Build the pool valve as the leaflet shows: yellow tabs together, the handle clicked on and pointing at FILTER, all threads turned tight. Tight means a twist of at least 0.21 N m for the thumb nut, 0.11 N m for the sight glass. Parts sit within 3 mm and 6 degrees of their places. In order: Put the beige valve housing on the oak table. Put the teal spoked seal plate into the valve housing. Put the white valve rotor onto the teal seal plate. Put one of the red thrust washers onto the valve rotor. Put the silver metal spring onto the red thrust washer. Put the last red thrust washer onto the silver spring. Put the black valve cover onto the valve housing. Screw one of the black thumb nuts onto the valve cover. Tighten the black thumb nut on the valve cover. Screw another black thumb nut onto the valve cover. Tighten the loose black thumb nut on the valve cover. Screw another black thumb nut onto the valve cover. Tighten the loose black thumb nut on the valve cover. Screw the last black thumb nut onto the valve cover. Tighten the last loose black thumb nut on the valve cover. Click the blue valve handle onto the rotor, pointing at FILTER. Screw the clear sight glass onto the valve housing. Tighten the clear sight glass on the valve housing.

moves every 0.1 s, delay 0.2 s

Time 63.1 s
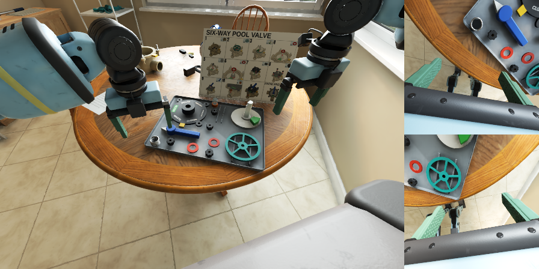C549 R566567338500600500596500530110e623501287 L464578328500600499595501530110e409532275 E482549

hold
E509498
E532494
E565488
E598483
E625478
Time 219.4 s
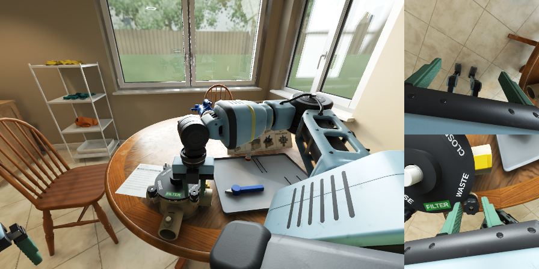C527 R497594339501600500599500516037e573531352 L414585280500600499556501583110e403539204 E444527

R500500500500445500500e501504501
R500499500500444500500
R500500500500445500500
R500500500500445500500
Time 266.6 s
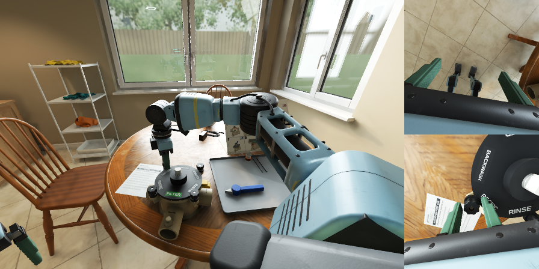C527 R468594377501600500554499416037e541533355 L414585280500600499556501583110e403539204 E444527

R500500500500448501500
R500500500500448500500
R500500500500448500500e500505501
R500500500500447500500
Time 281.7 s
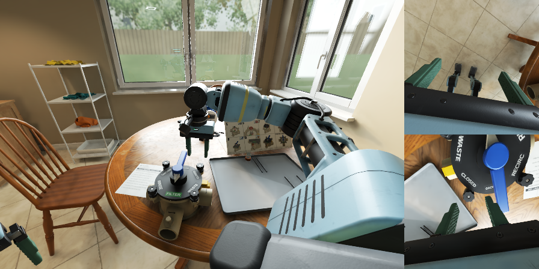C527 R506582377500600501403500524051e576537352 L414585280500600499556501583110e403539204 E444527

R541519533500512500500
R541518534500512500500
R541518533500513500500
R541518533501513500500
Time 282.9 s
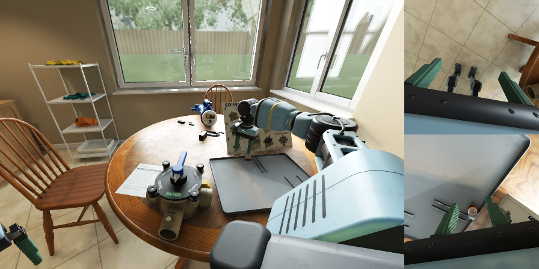C527 R558603418500600500424500565051e588545347 L414585280500600499556501583110e403539204 E444527

R516502514
R506500506
R501500502501500499500
hold
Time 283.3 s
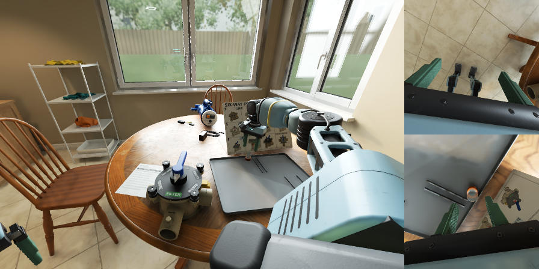C527 R566605425500600500425500566051e583543350 L414585280500600499556501583110e403539204 E444527

hold
R499509500500500500495
R499518500
R499523501
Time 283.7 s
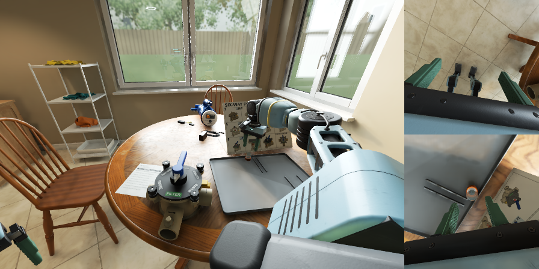C527 R566606425501600501425500567046e583544350 L414585280500600499556501583110e403539204 E444527

R500523501
R500521500
R499517500
R499510500
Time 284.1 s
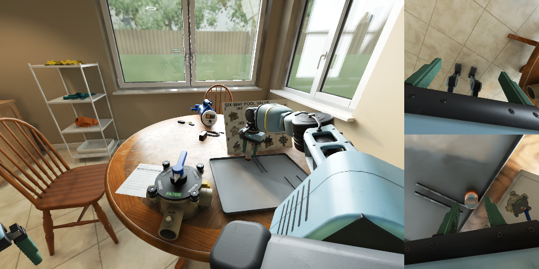C527 R566617425501600500425500567046e580545351 L414585280500600499557501583110e403539204 E444527

hold
hold
R501500500
R501500500500500501460
R500500500500500501460
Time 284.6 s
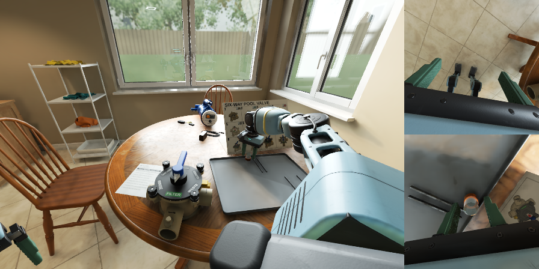C527 R566618425501600500425500567046e580546351 L414585280500600499557501583110e403539204 E444527

R500500500500500500460
R500500500500500500472
R500498500
R499486499
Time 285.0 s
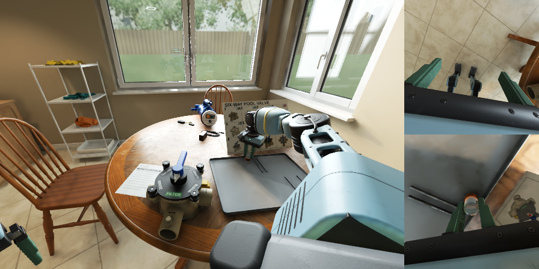C527 R566618425500600500425500566024e580546351 L414585280500600499556501583110e403539204 E444527

R496474495500499500500
R486468484500497500500
R477468472499494500500
R471472465500489500500
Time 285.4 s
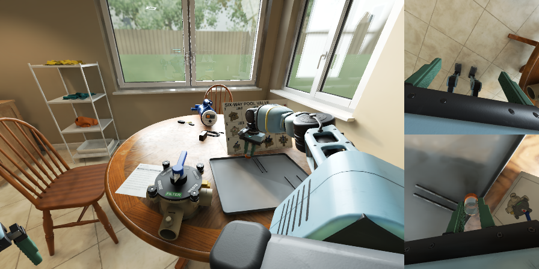C527 R565611423500600501425499566024e586545348 L414585280500600499556501583110e403539204 E444527

R468477462500485499500
R466480461499481499500
R465482460499478500500
R465484459499475500500
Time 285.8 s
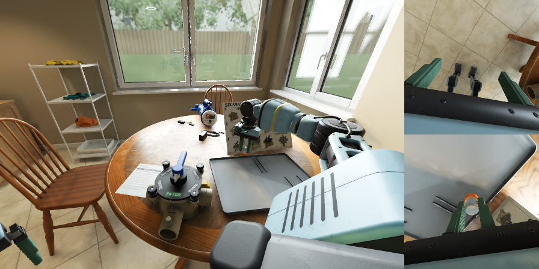C527 R552599409500600501414500551024e594548344 L414585280500600499556501583110e403539204 E444527

R465485458499472500500
R464486458499470500500
R463487458499469500500
R464489458499468500500
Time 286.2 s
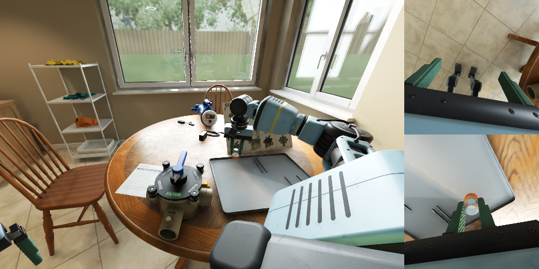C527 R536592392500600502401500515024e596549343 L414585280500600499556501583110e403539204 E444527

R464489458499467500500
R464490458499467500500
R463491458499468500500
R463491457499468500500e478484511
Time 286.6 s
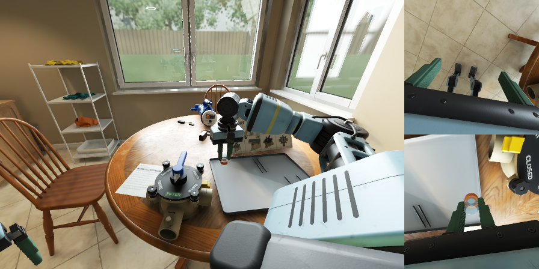C527 R521587374500600502405500469024e591545346 L414585280500600499556501583110e403539204 E444527

R463492457499470500500e473484512
R463493457499472500500
R463494458499474500500
R463496458499477500500
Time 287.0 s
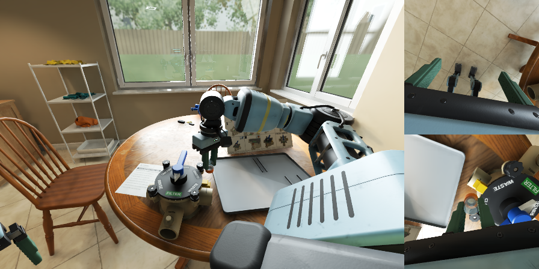C527 R503582354499600501432500426024e580537350 L414585280500600499556501583110e403539204 E444527

R463497458499481500500
R464500457499485500500e456482505
R465504459499489500500e455485503
R472510468499493501500e463491501
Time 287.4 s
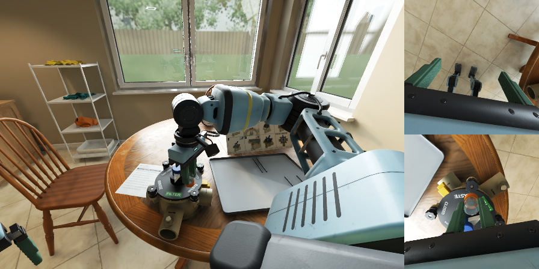C527 R489581338500600501454500411024e563528354 L414585280500600499556501583110e403539204 E444527

R481513478500496501500e476497501
R491510490
R498504497
hold
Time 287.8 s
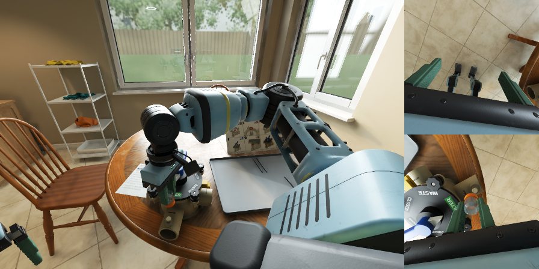C527 R479586326499600501463500407024e551526354 L414585280500600499556501583110e403539204 E444527

R500500500
hold
hold
hold
R499500501
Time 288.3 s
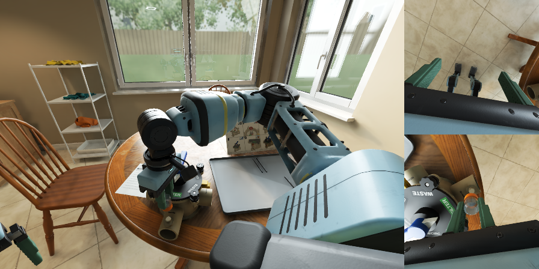C527 R479586326499600500463500407024e551526354 L414585280500600499557501583110e403539204 E444527

hold
hold
hold
R500510500
R500519499499500499500
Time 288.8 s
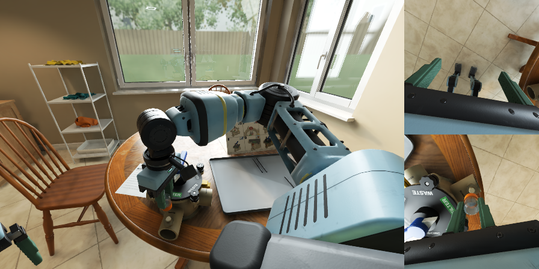C527 R478586326499600500463500407024e551526354 L414585280500600499556501583110e403539204 E444527

R500524499
R500524500500501499500
R501520500
R500514500
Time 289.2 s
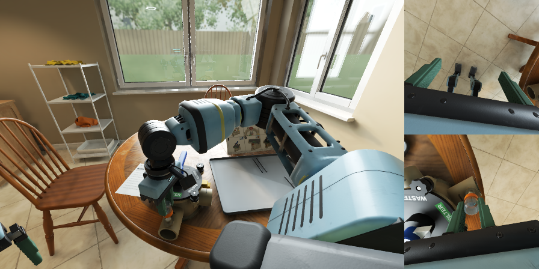C527 R478595326501600500463500407024e549528355 L414585280500600499556501583110e403539204 E444527

R500510500
R500508500500503500500
R500506500500522500500e500504501
R501503500500542500500e500501500
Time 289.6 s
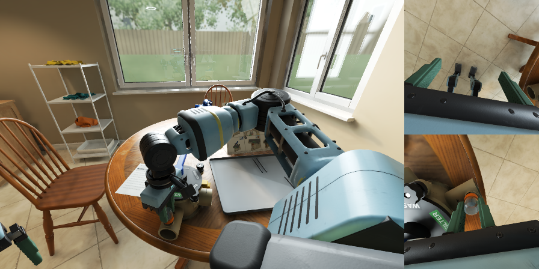C527 R478600326500600500461500408024e548530355 L414585280500600499556501583110e403539204 E444527

R501503500500551500500
R500503500500553500500e500500500
R500503500500554500500
R500503500500554500500
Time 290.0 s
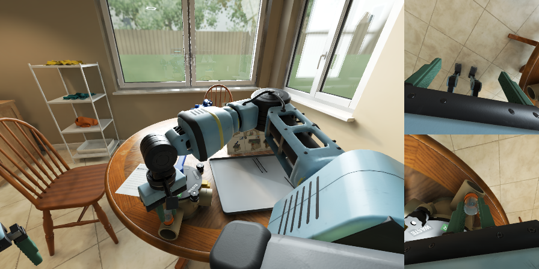C527 R478600326500600500411500454024e548530355 L414585280500600499556501583110e403539205 E444527

R500503500500553499500e498500500
R500503500500553500500
R500503500500554500500
R500503500499554500500e498499499
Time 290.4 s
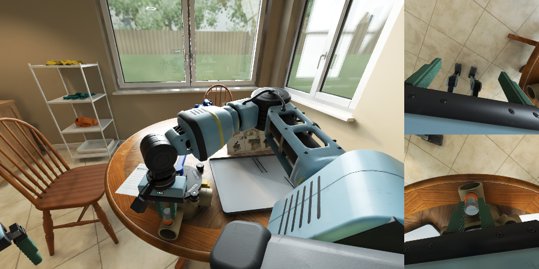C527 R478600326500600500408500539024e548529355 L414585280500600499556501583110e403539204 E444527

R500503500499554500500
R500503500500554500500e499500500
R500503500499554500500
R500503500499554500500
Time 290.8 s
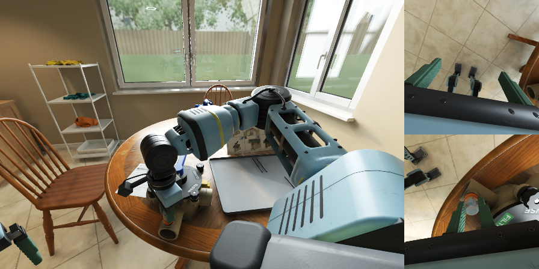C527 R479600326500600500463500593024e548528355 L414585280500600499556501583110e403539205 E444527

R500503500500554500500e499501500
R500503500499553500500
R500503500499553500500
R500503500500554500500
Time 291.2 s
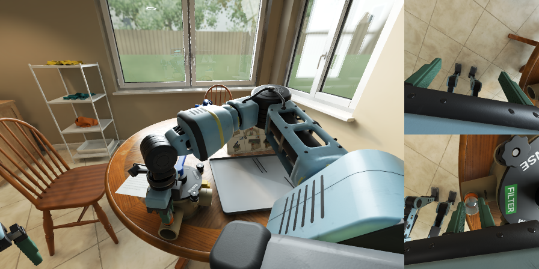C527 R479600326500600500540500592024e548527354 L414585280500600499556501583110e403539205 E444527

R500503500500554500500e499500500
R500503500499554500500
R500503500499554500500
R500503500500554500500e500499500
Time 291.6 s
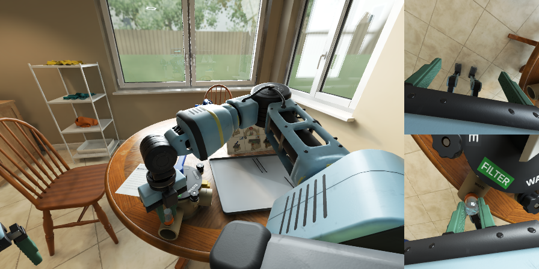C527 R478600326500600500590500544024e547526354 L414585280500600499556501583110e403539205 E444527

R500503500500554500500
R500503501499553500500
R500503500500553500500e500499500
R500503500500550500500
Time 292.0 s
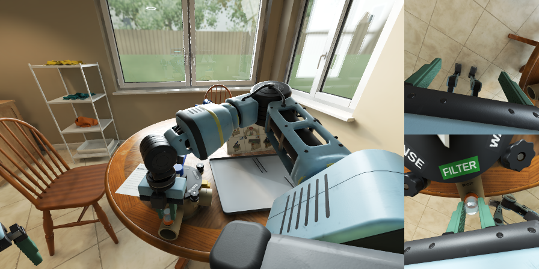C527 R478600326501600500595499468024e547525354 L414585280500600499556501583110e403539205 E444527

R500502500500532500500
R501502500500512500500
hold
hold
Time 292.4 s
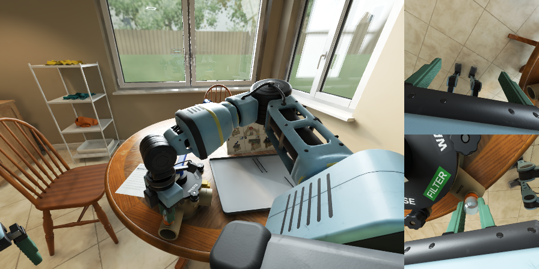C527 R478600326501600500569499428024e547524354 L414585280500600499556501583110e403539204 E444527

R500502500500500500512
hold
hold
hold
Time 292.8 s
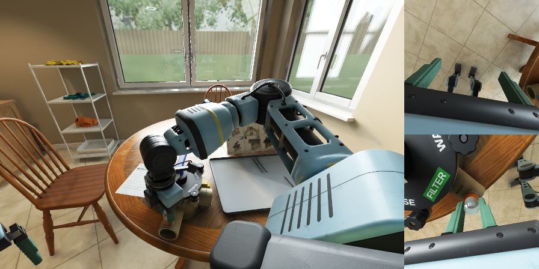C527 R478601325501600500569499428036e547524353 L414585280500600499556501583110e403539204 E444527

R500500500500488500500
R500500500500467500500
R500500500500452500500e501503501
R500500500500446500500
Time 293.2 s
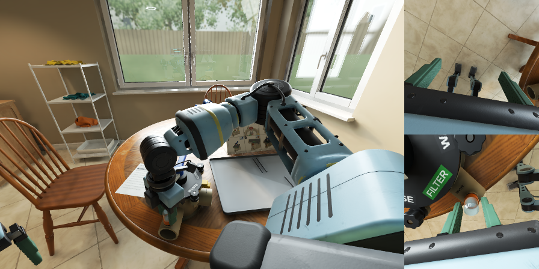C527 R478601325501600500584499445036e547524354 L414585280500600499556501583110e403539204 E444527

R500500501500445500500e503505502
R500500501500446500500
R500500500500446500500
R500499500500446500500e501504501
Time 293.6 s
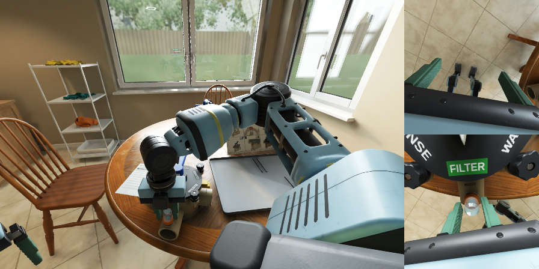C527 R478601326501600500595500532036e547526354 L414585280500600499556501583110e403539204 E444527

R500500500500446500500
R500501500500446500500
R500500500500446500500
R500499500500445500500e501504501
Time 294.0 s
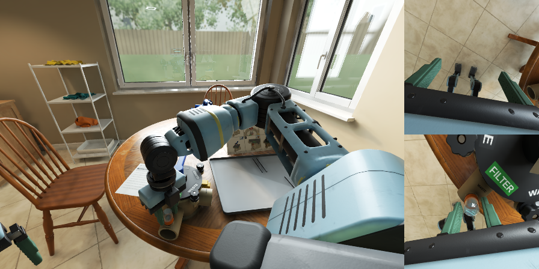C527 R478601326500600500552500586036e548527354 L414585280500600499556501583110e403539204 E444527

R500500500500446500500
R500500500500446500500
R500500500500446500500e501503501
R500500500500446500500
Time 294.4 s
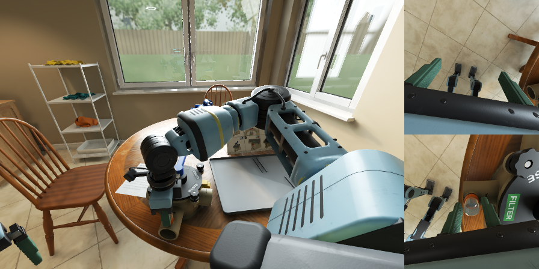C527 R478601326500600499473501596036e548528354 L414585280500600499556501583110e403539204 E444527

R500500500500446500500
R500500500500445500500e501503501
R500500500500446500500
R501500500500446500500
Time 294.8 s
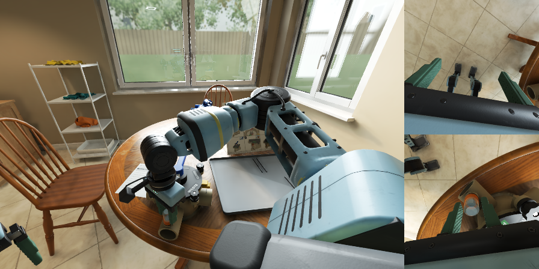C527 R478601326501600499407501538036e548529355 L414585280500600499556501583110e403539204 E444527

R500500500500446500500e501503501
R500500500500445501500
R500500500500446501500
R500500500500446500500
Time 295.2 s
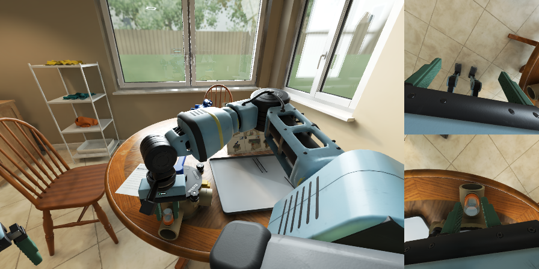C527 R479600326500600499409500459036e548530355 L414585280500600499556501583110e403539204 E444527

R500500500500446500500e501503501
R500500500500446500500
R500500500500446500500
R500499500500446501500e500503500
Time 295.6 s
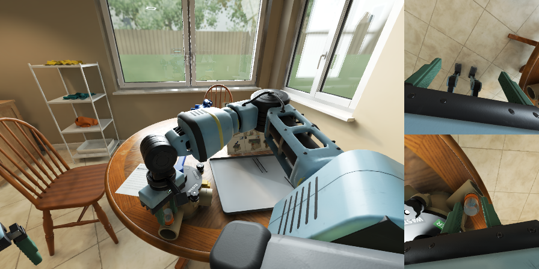C527 R479601326501600499457500410036e548531355 L414585280500600499556501583110e403539204 E444527

R500500500500457501500
R500500501500479500500
R500500500
R500500500
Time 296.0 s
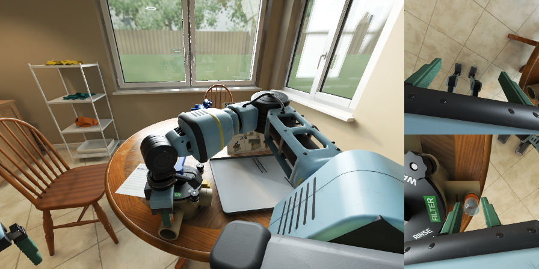C527 R478600326501600499515499401036e548531355 L414585280500600499556501583110e403539204 E444527

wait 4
R501500500
hold
hold
hold
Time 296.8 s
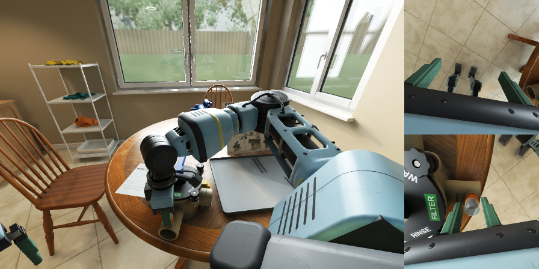C527 R479600326501600499514499401036e549531355 L414585280500600499556501583110e403539204 E444527

R500500499500500500464
hold
hold
hold
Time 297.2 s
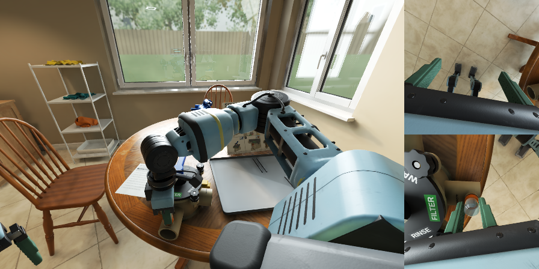C527 R479600326501600499514499401025e548531355 L414585280500600499556501583110e403539204 E444527

R500500500500512500500
R500500500500533500500
R500500500500548500500e500501500
R500500500500554500500
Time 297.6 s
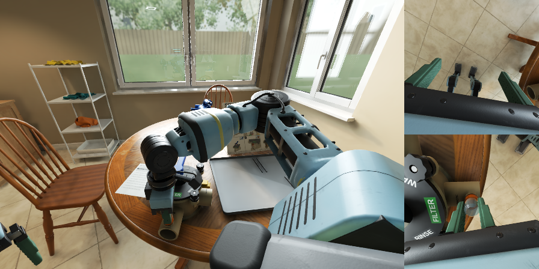C527 R479600326501600499483499402024e548531355 L414585280500600499556501583110e403539204 E444527

R500500500500554500500
R500500501500554500500e499497499
R500500501500554500500
R500500501500555499500e499500500
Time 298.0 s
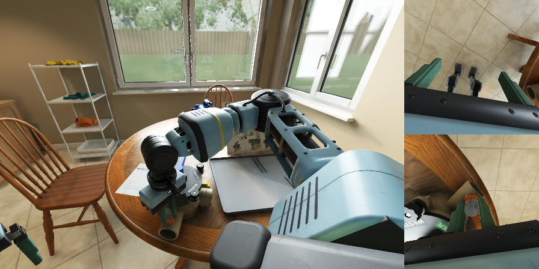C527 R479601325500600499417500444024e548530355 L414585280500600499556501583110e403539205 E444527

R500500501500555499500
R501500501500554500500
R501500501500554499500e500499500
R501500501500554499500
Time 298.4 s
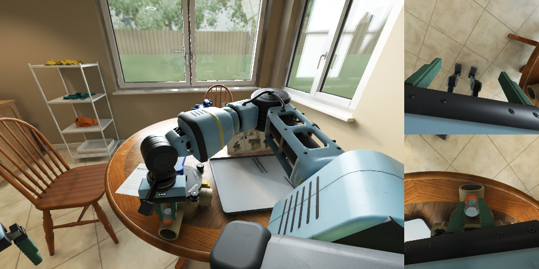C527 R479601325500600500401500512024e548529355 L414585280500600499556501583110e403539204 E444527

R501500501500554499500
R502500501500554499500e501498500
R502500501500554499500
R502500501500554499500
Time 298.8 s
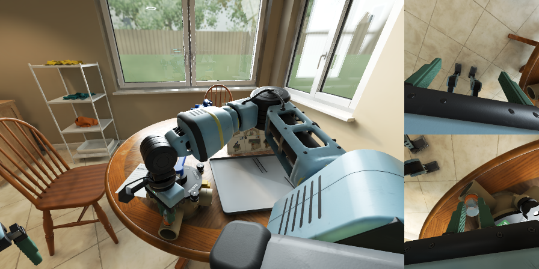C527 R478601326500600500448500586024e548528355 L414585280500600499556501583110e403539205 E444527

R502500500499554500500e502500500
R502500500499554500500
R502500500499554499500
R502500500499554499500e501498500
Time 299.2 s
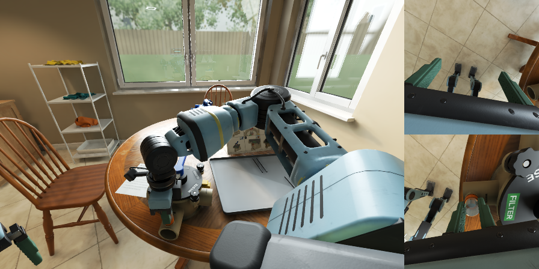C527 R478601326500600500516500599024e548528354 L414585280500600499556501583110e403539204 E444527

R502500499499554500500
R502500499499555500500
R502500499499555500500e502500500
R501500499499554500500
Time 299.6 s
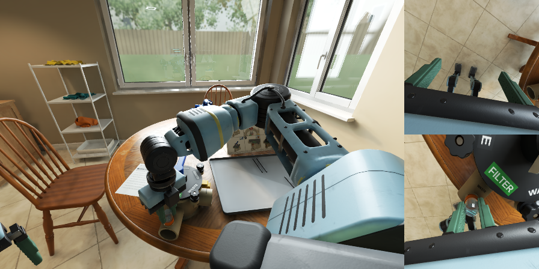C527 R478601326500600500582500557024e547526354 L414585280500600499556501583110e403539204 E444527

R501500499499554500500
R501500499499554500500e500497499
R501500499499554500500
R500500499500554500500e500499500
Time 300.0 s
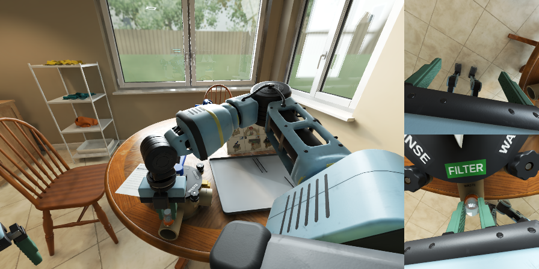C527 R479601326501600500595499470024e547525354 L414585280500600499556501583110e403539204 E444527

R500500499500542500500
R500500499499521501500
hold
hold
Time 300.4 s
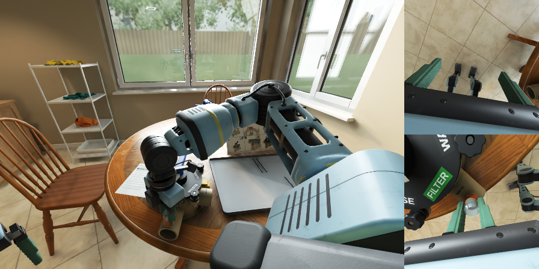C527 R479601326501600500570499428024e547524354 L414585280500600499556501583110e403539204 E444527

R500500499500499500512
hold
hold
hold
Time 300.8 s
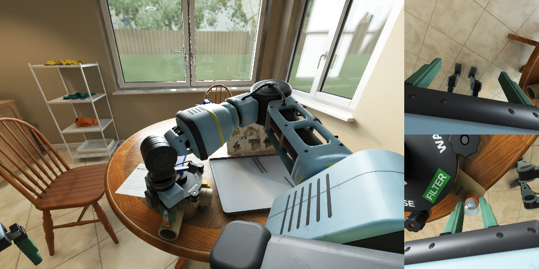C527 R479601326501600500570499429036e547524354 L414585280500600499556501583110e403539204 E444527

hold
hold
R499500500500497500500
R499500500500478500500
R500500500500458500500
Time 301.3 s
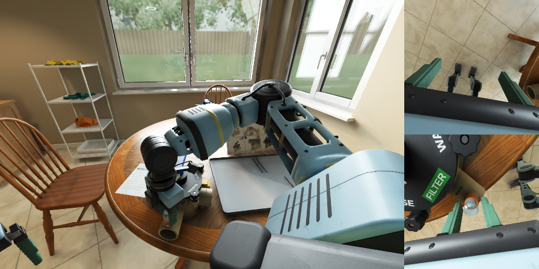C527 R479601326501600500574499433036e547524354 L414585280500600499556501583110e403539204 E444527

R500500500500448500500e502506502
R500500500500447500500
R500501500499447500500
R500500500499447500500
